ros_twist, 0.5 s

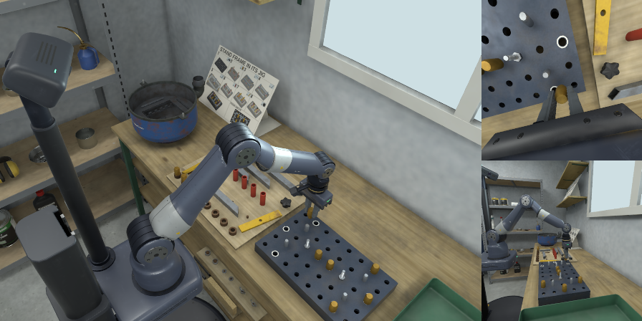R 594 -137 101, 0 0 -100, -1 100 0, 23. Base. Camera -157 -660 1169, 46 56 -68, 78 -63 1

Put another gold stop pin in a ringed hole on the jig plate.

twist: {linear: {x: 0.020, y: -0.038, z: -0.014}, angular: {x: 0.00, y: 0.00, z: 0.00}}
gripper: {position: 0.000}
cmd_vel: {linear: {x: 0.000, y: 0.000}, angular: {z: 0.000}}
